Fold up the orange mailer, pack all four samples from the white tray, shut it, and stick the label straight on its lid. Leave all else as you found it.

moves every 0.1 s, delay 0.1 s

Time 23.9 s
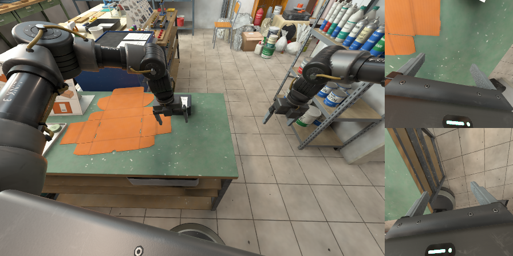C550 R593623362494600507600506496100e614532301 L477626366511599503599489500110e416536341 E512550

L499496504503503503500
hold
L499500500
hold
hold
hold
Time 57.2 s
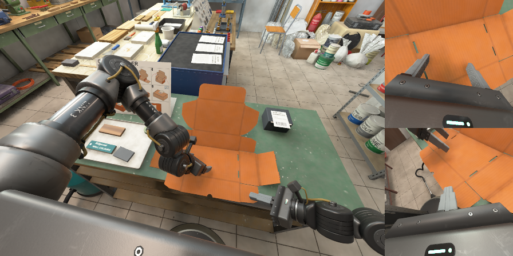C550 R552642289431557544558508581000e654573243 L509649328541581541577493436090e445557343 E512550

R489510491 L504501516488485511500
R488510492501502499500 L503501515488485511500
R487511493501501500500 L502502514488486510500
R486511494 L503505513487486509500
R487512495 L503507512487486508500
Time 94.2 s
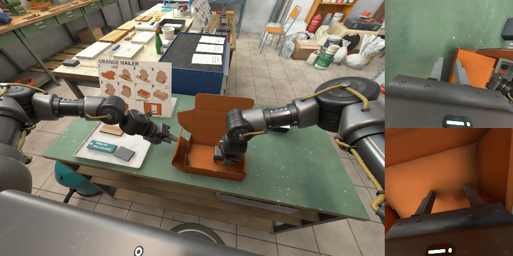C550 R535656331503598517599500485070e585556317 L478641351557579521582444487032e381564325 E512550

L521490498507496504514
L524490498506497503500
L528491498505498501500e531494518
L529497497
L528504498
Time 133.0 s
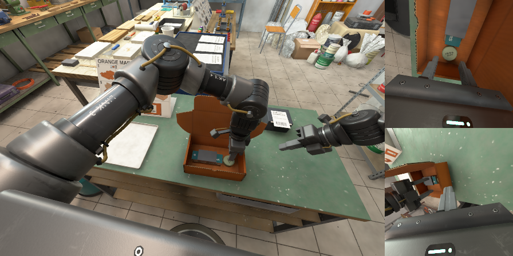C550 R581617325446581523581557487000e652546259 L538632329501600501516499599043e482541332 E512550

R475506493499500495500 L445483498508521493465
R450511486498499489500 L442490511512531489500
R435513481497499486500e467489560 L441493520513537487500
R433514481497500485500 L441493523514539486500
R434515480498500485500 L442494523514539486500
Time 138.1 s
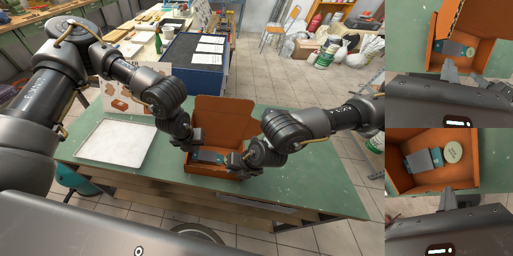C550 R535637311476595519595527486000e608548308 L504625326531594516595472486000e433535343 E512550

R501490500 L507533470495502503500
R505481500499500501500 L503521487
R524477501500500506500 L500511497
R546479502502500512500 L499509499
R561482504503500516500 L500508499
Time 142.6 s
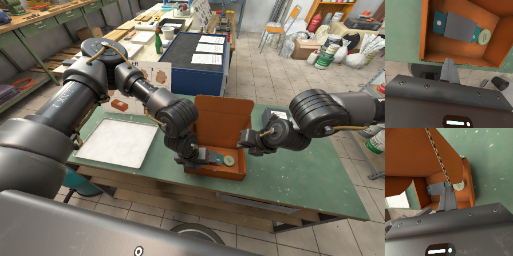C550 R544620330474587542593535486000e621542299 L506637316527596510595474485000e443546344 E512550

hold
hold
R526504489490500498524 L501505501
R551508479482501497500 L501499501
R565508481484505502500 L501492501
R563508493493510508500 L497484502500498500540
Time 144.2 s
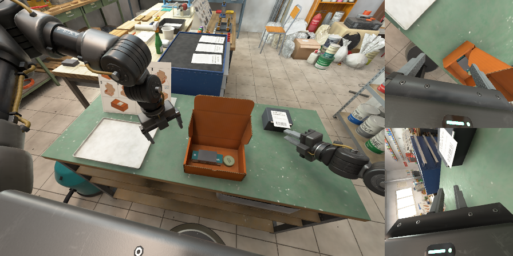C550 R602627351471539587527591468024e655571244 L474608338513599507582486556110e408520335 E512550

R512527522512516516500 L493475547494456505500e518474495
R505529518509513513500 L496476546494458505500e525477497
R500521511506508508500 L510481543495465504500e537482500
R498510505 L527488538497475503500e550489504
L547496530499486502500e562498507
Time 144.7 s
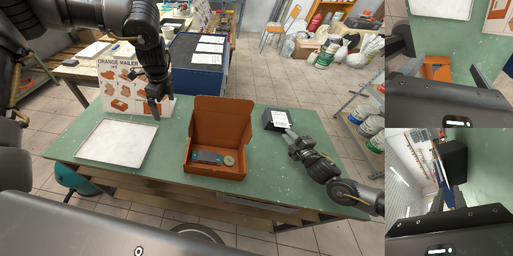C550 R610638361486518597498598482024e647589250 L473597359502600501527499596110e418510333 E512550

R499501500500500501500 L561502521e568507507
L564505509e564509503
R499500500 L562505499e558508498
L559504493e554507494
L558503491
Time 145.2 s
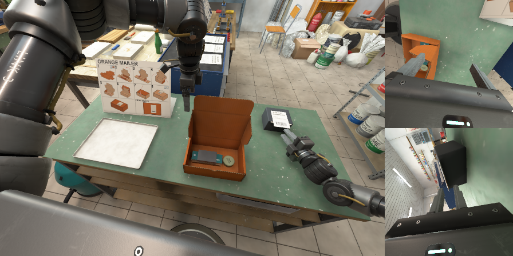C550 R609638361486517598497598483024e646590250 L498597368500600499515501599110e448512335 E512550

L558503490
L554503491
L536502494
L515501498
L501500500
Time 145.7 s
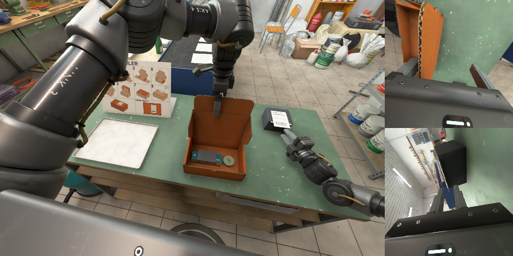C550 R609638361487517598497598483024e645590251 L524598364500600500515500599110e473516330 E512550

L498500500500500499500
hold
hold
hold
R500500499 L500500499
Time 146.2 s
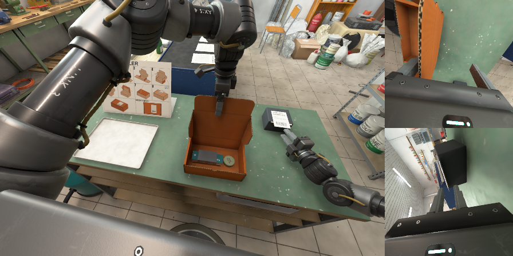C550 R609638361486517598497598483024e646590251 L525598364500600500515500599110e474517330 E512550

hold
L499499499
hold
hold
hold
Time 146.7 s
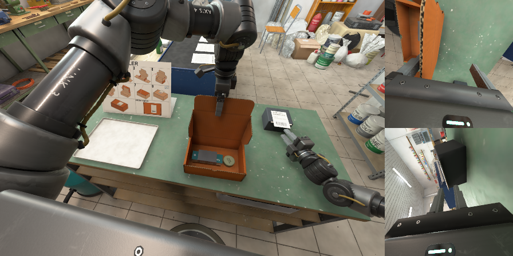C550 R609638361486517598497598483024e646590250 L525598364500600500515500599110e474516330 E512550

R501499515 L500506501
R503498528 L500511502
R504498532 L500514501
R504500524500500500476e493499518 L500511499
R502500513 L499509491
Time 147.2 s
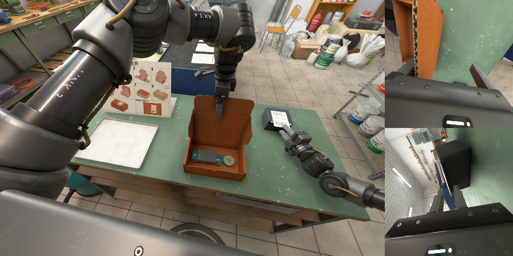C550 R610638369486517598497598483024e644591255 L525601365500600500515500599110e474519330 E512550

R501499505 L497511483
L496517477
L496524476
L496534476e487512509
R500501501 L497540478503501499500
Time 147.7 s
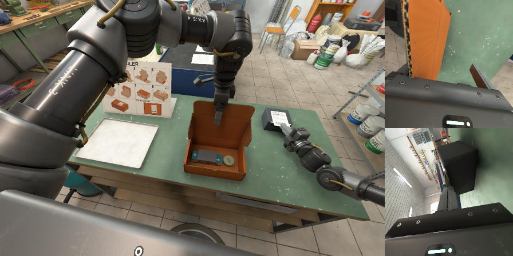C550 R611637373487516598497599484000e643591260 L524604357500600498515502599110e470519334 E512550

R500493501 L497544484507501499500
R500483501 L499534492513500498500
R500473501 L501520504523500496500
R500471500 L502509514530500495500
R499472499 L502502514523500496500
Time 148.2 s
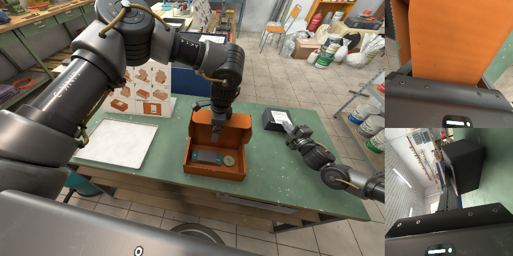C550 R611632372487516598497598483000e645587257 L523619350502599514515486598110e466525336 E512550

R497475497 L501498506509500498500
R484483484 L499486493491500501500
R470492469500499500500 L497471483478500504500
R460497457e504504484 L497453482477500504500e491472493
R459498454500499500500e502507486 L498442486483500503500e494464487
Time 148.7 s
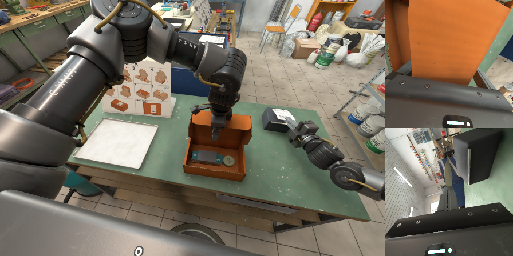C550 R605622366486517598497598483000e648583252 L523615350503598521515479597110e465522335 E512550

R459497455e499512488 L499436492489500501500e497453480
R458499455500499500500e496518489 L500437497492500501466e500455477
R458498456 L502450511495500501500
R461499459501499500500 L504472523497500501500
R475500473 L504504523
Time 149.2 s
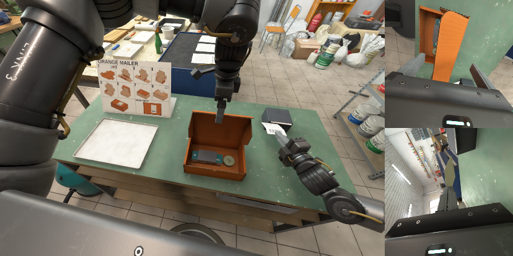C550 R585621345485517597497598482000e648589247 L523587348501600502515498599106e464503327 E512550

R489501489 L502529513499500500481
L498539492
L495536474500500500492
L493535460
L492538456502501500489e491516511
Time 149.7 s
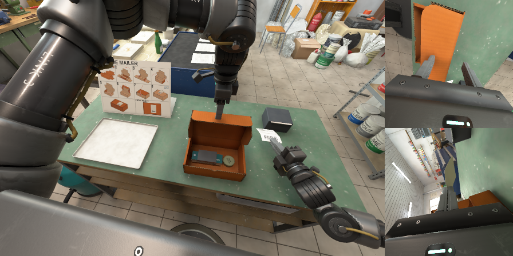C550 R579621337484517597497598483000e645595245 L523596349500600499515501599065e465510330 E512550

L493541463511500499500
L495542472521500497484
L497534481526500496500
L498525485525501496494
L498523484521501496500
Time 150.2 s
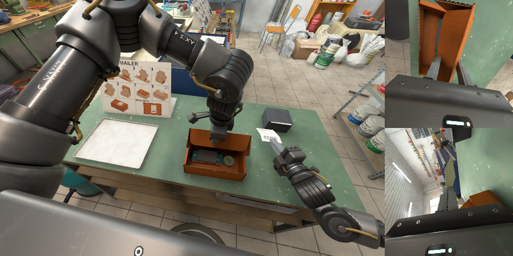C550 R579621338484516597497599483000e645595245 L520614333503598522514478596039e467517333 E512550

L497526481516501497500
L497531480510500498500
L497532481506500500524e535524488
L497525483500500501500e520517494
L497516484493500502538e502510502
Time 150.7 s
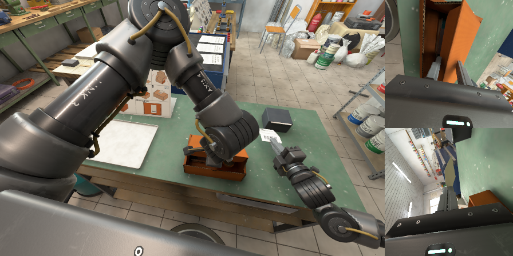C550 R579621338484516597497599483000e645595245 L519626325507589545513454588036e485524327 E512550

L497508485487500502500e485506511
L497506488483500502521e475506516
L497506490482500503500
L498508492481500503500
L499510494483500503500
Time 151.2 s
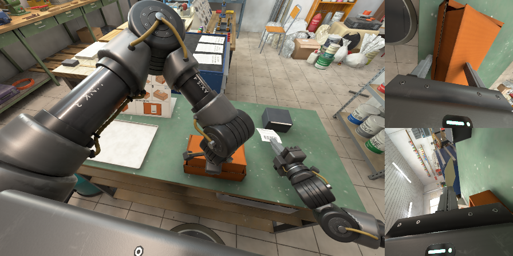C550 R579621338484516597497599483000e645595245 L518631318504596528515472595077e479528331 E512550

L500512495485500502500
L500513497489500501500
L500512498493500501500
L499511499
L500509500
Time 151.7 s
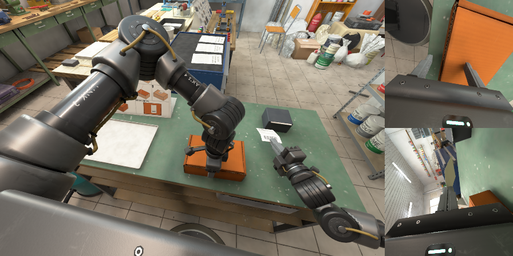C550 R579621337484516597497599483000e645595245 L518636316501600506515494599076e472535336 E512550

L500508500
L500506500499500500500
L500507500
hold
hold
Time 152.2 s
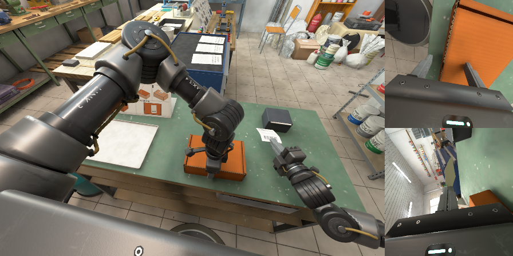C550 R579621338484516597497599483000e645595246 L518639316501600507515493599077e472537337 E512550

hold
hold
R499500502
hold
hold
hold
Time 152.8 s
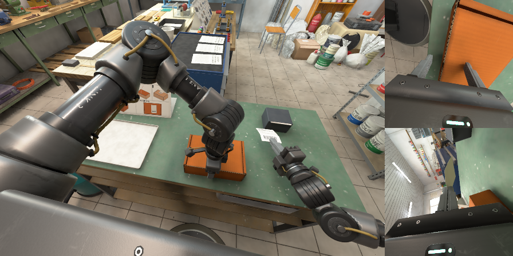C550 R579621338484516597497599483000e645595246 L518639316501600507515493599076e472536337 E512550

L500501500
L500495500
L500486500
R496500499 L498477501499502500460
R475500491 L489478510501515498460e481478502
R453501483500499500500 L479482521503530497460
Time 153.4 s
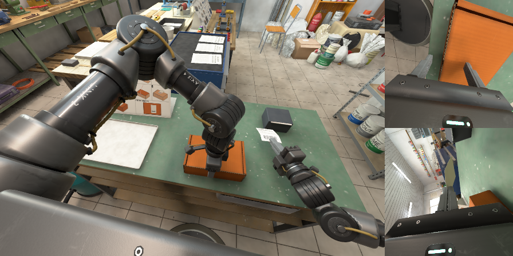C550 R578621338484516597497599483000e645595245 L518634316501600505516495599076e470533336 E512550

R438502479 L473487529505539496500
R435502478e438571497 L471488530505541495461
R435502477e424576481 L472488529505541495500
R438502477e415572466 L473487528505541496500
R442503480500500500500e414559461 L473487528505541496500
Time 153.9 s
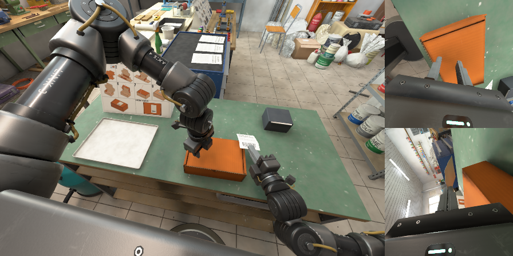C550 R552622328483517597498598482000e622623245 L506627328512599508567486573028e449525339 E512550

R448504484e424542465 L473488529505541496500
R458508492e444524479 L473488530505541495500
R469511498e465512492 L475488528505539496500
R483513501e486504499 L483492519503527497500
R494514500e500500499
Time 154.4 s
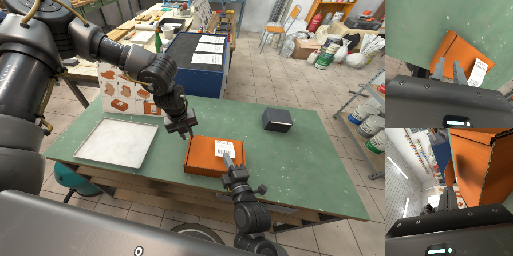C550 R529624322483517597498598482000e590641232 L493621342524597504596476513022e424523339 E512550

R500515497e506498497
R500516494e507498494
R499516494e506498494
R498513495500500500512
hold
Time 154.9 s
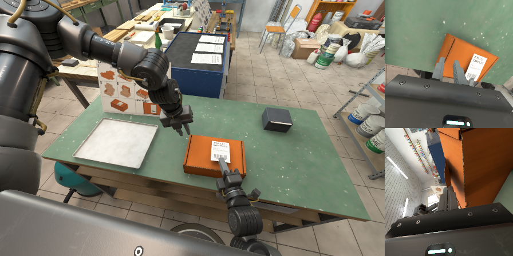C550 R527632321483517597497598483000e591641230 L491620344525597503597475503022e419523338 E512550

R500501499 L504501499500501501500
R501499500 L522504497496504505500
R501499498 L543508496492508510500
R499498486 L557510495490510513500e589503502
R498497474 L561511494489510514500e595507495
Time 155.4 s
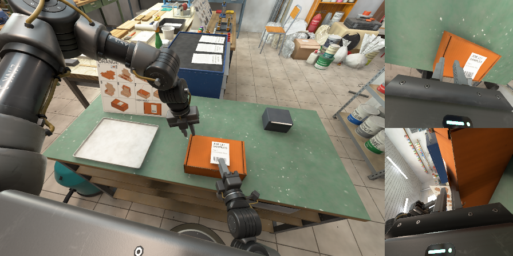C550 R527633320483517597498598482012e592641229 L499621343519598497598480499022e432523340 E512550

R495498468 L558511493490510513500e593511487
R495503473 L553512494491509511500
R496519485 L545517498494506507500
R499532497 L536520502498503504500
R501529504 L521516503
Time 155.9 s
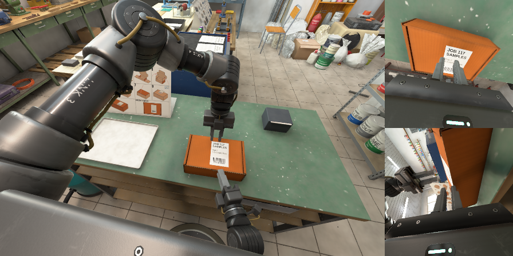C550 R525635309483517597497598483012e590642219 L525627341498598480599499485022e473529335 E512550

R501515507 L508507502
hold
R499501502
hold
hold
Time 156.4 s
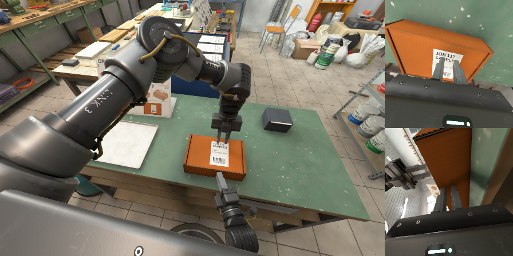C550 R525642310483517597497598483012e593641220 L531631342497598480599500485022e481534332 E512550

hold
hold
hold
R499499499 L499500501
L499500501
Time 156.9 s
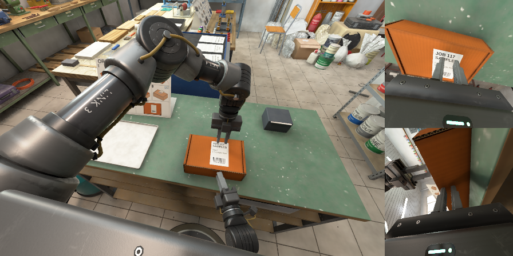C550 R525643310483517597497598483012e593641220 L531631342497598480599500485022e481533332 E512550

hold
hold
hold
L498508499499499500500
L497516498
L497517498
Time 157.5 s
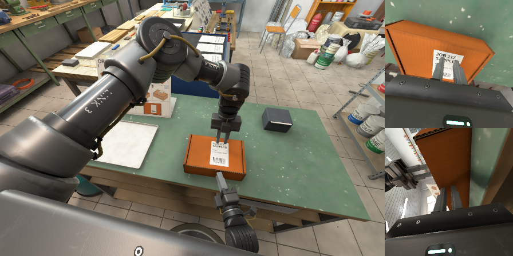C550 R525642310483517597497598483012e592641220 L530633342497598479599500485022e480534332 E512550

L499511499
L500506500e499509502
L500505498e497508503
L499505492e496506503
L497505484
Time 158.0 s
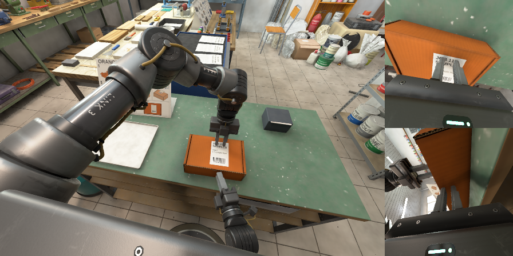C550 R525642310483517597497598483012e592641220 L529636342497598480599500486022e480538333 E512550

L496505475
L495505469
L495505467
L495505468
R500500501 L501500502500500500500
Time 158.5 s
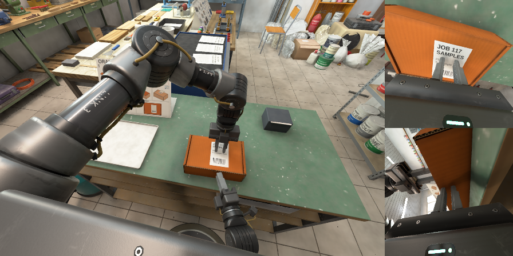C550 R525643310483517597497598483012e593641220 L528637334497598480599500486022e477538335 E512550

hold
hold
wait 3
L499501497
L499501495
L499502493
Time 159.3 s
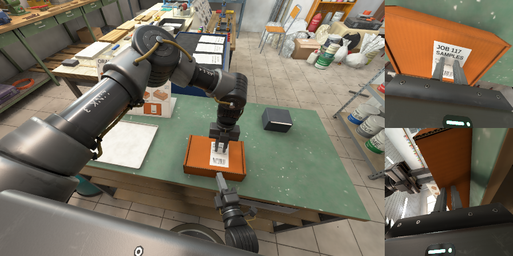C550 R525643310483517597497598483012e592641219 L528637334497598480599500486022e476538334 E512550

L499503493
L499504493
L499504493
L499504492
L498504491
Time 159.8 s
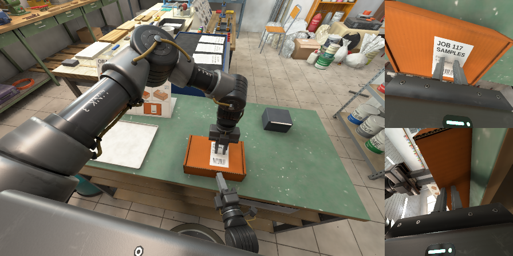C550 R525643310483517597497598483012e592641220 L528637331497598481599500486022e476538335 E512550

L498504491
L498504491
L499504491
L499504492
L499504491
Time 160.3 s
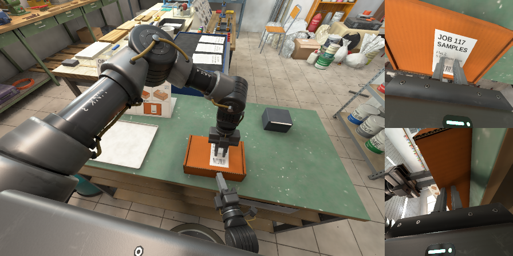C550 R525643310483517597497598483012e592641220 L528637328497598481599500486022e475538335 E512550

L499504492
L498504491
L498504492
L498504491
L499504492
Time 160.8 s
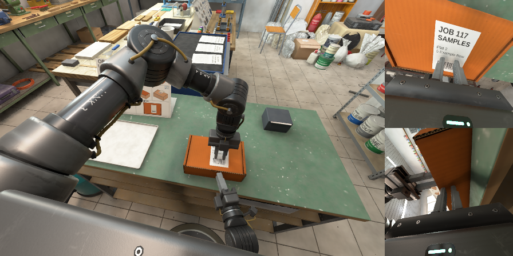C550 R525643310483517597497598483012e592641220 L527637325497598481599500486022e474538336 E512550

L499504492
L499504492
L498504492
L498504492
R500500500 L500500501500500500500
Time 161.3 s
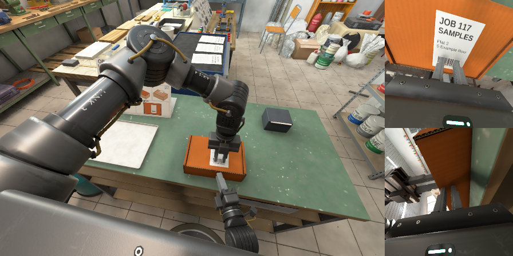C550 R525643310483517597497598483012e592641219 L527637322497598481599500486022e474538336 E512550

hold
hold
hold
hold
hold
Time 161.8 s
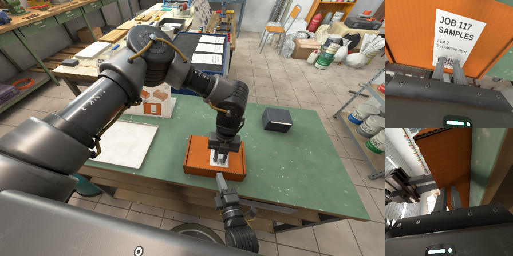C550 R525642309483517597497598483012e592641219 L527637322497598481599500486022e474538336 E512550

hold
L500499499
L499498497499501500500
L499498495
L499499494
L499501493
L499503494
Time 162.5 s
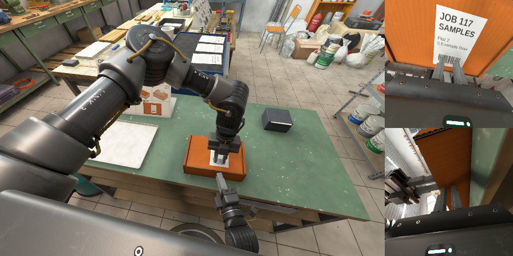C550 R525642309483517597497598483012e592641219 L526636321497598480599500485022e474538336 E512550

L499504495
L499503496
L499503494
L499503492
L498503491
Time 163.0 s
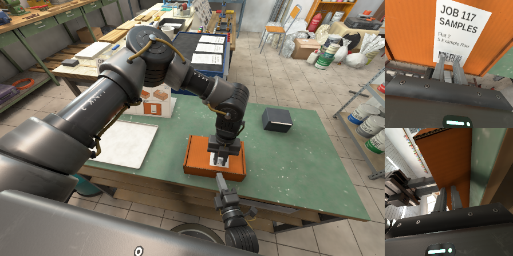C550 R525643309483517597497598483012e592641219 L526637319497598480599500485022e474539336 E512550

R500500501 L499503493
L499503495
hold
hold
hold
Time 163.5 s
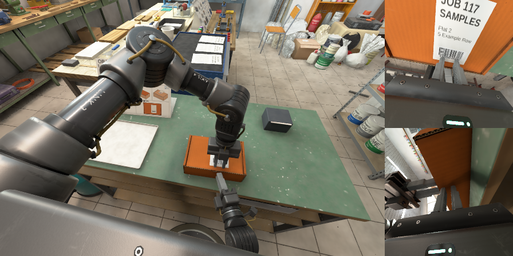C550 R525643309483517597497598483012e592641219 L526637316497598480599500485022e474539336 E512550

R501499495 L499492500
R503497489500500500518 L497480501499500500540
R510493484 L486465504500499500540
R518488483500498500540 L473457505500499499540
R526485486499486497538 L460459509502499498540
R532485491497474495540 L453468512504500496540e444470507
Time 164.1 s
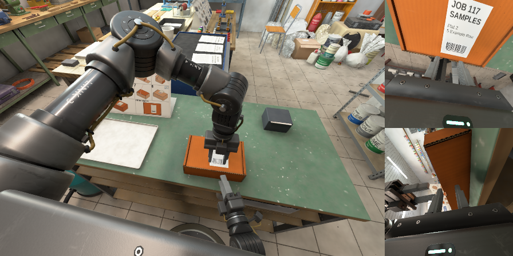C550 R529640304482517597497598482036e596640215 L521626317498598480599500485050e467531337 E512550

R540485496495470493539 L448478515507499493500e433476506
R546486500494473494500 L446486517508499491500e426484504
R551485505494478495500 L442489517509499490500
R556485509495483495500 L439490517509499490500
R559484512495486495500 L439490517509498491500
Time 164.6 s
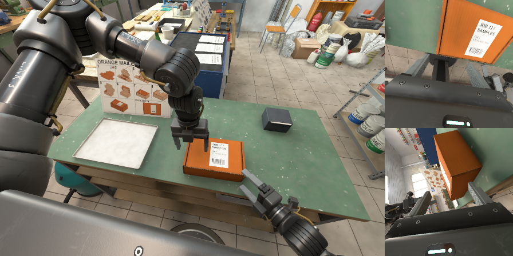C550 R547633303448526581514597478090e642604226 L496615324509599491598489486090e433521339 E512550

R562484514495488496500 L441490518510498491500
R562484515494488496500 L443490517510499491500e414505472
R559485514494489496500 L446491516509499491500e418509466
R539489509496492497500 L463494510506499494500
R518495504
